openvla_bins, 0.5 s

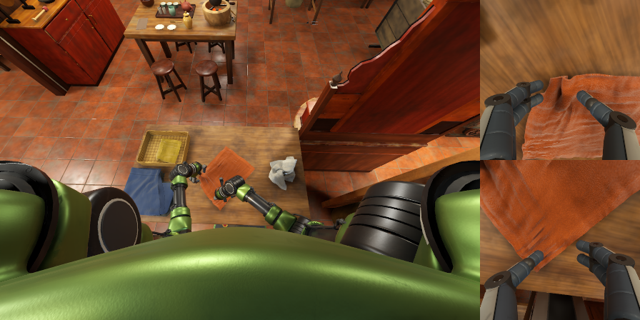R -82 214 942, 4 35 93, 96 -28 7, 50, tips 0 -34 145, 12 33 147, -12 34 147. L -250 97 1008, 2 37 93, 62 -74 28, 51, tips 0 35 145, 12 -33 147, -12 -33 146. Base. Head 0 66. Camera 1810, 0 -41 -91

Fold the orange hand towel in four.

149 104 138 121 104 78 101 128 128 128 128 128 128 128 128 128 137 126 136 120 123 130 103 128 128 128 128 128 128 128 128 128 128 128 128 128 128
